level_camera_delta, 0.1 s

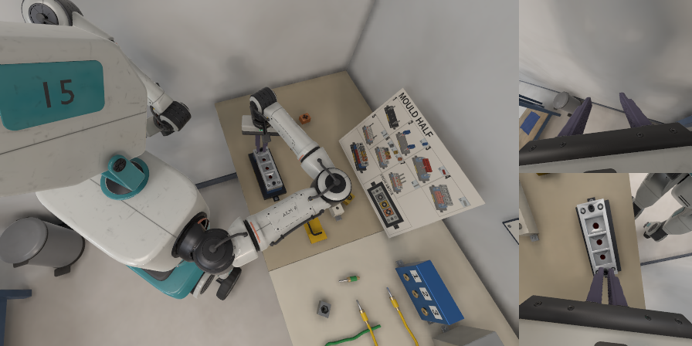R 16 813 477, 0 100 0, -100 0 3, 11. L -370 714 509, -61 69 39, 68 20 70, 67. Base. Camera 1780, 1 91 42, 100 -1 0

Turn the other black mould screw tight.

R501500500500498500489 L500500500 B500500500
